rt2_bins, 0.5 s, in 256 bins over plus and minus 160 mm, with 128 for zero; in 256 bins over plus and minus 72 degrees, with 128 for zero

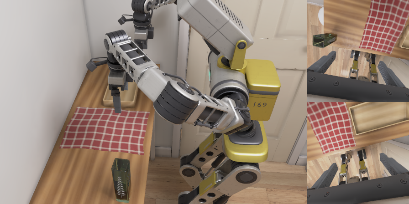R 379 -138 305, 0 0 -100, 0 -100 0, 110. L 407 166 314, 0 0 -100, 0 -100 0, 110. Base. Camera 213 934 952, 9 -76 -64, -99 -11 0

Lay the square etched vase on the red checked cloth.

0 128 128 89 128 128 128 0 128 128 89 128 128 128 0 128 128 128
